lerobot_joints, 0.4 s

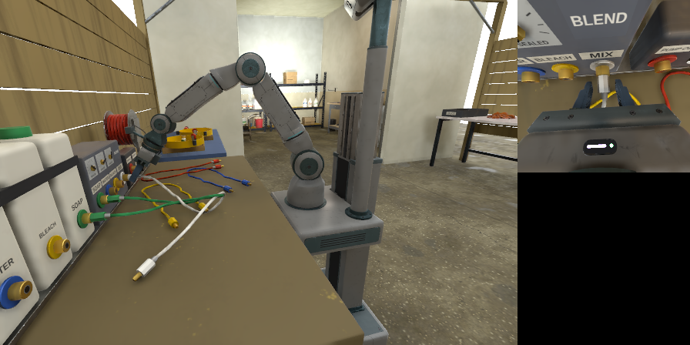R joints 14 26 5 99 3 20 -13, 691 -96 79, 58 -4 -81, 0 -100 5, 42. Torso joints 410. Base. Camera 411 800 350, -19 -93 -32, -98 21 -3
{"j1.pos": 13.9, "j2.pos": 25.7, "j3.pos": 5.3, "j4.pos": 98.7, "j5.pos": 3.0, "j6.pos": 20.4, "j7.pos": -13.2, "grip.pos": 38, "t1.pos": 409.8, "forward.pos": 0.0, "left.pos": 0.0, "turn_left.pos": 0.0}

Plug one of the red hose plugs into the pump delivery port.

{"j1.pos": 14.4, "j2.pos": 24.1, "j3.pos": 5.6, "j4.pos": 99.3, "j5.pos": 3.2, "j6.pos": 21.2, "j7.pos": -13.5, "grip.pos": 38, "t1.pos": 409.9, "forward.pos": 0.0, "left.pos": 0.0, "turn_left.pos": 0.0}
